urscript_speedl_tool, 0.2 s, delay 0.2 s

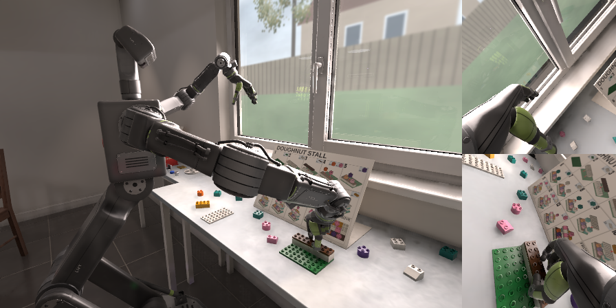R 241 449 658, -2 100 -6, 9 6 99, 16, tips 18 25 105, 18 68 104, 6 45 63, -10 43 56, -22 42 51. L 68 17 1228, 0 100 0, -93 0 -36, 96, tips 15 12 123, 21 -106 124, 4 -106 125, -13 -107 122, -28 -104 102. Base. Camera 1234, -1 22 97, 100 3 0

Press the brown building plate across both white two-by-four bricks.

speedl(in_tool([-0.011, 0.005, -0.037, -0.15, -0.05, 0.01]), a=5) # right
rq_move(211) # right
set_thumb([0.000, -0.037, 0.009]) # right
set_index([-0.003, 0.030, 0.000]) # right
set_middle([0.000, 0.000, 0.000]) # right
set_ring([0.000, 0.000, 0.000]) # right
set_little([0.000, 0.000, 0.000]) # right
speedl(in_tool([0.010, -0.008, 0.002, -0.01, -0.01, 0.00]), a=5) # left
rq_move(0) # left
set_thumb([0.000, 0.000, 0.000]) # left
set_index([0.000, 0.000, 0.000]) # left
set_middle([0.000, 0.000, 0.000]) # left
set_ring([0.000, 0.000, 0.000]) # left
set_little([0.000, 0.000, 0.000]) # left
set_base([0.000, 0.000, 0.00])
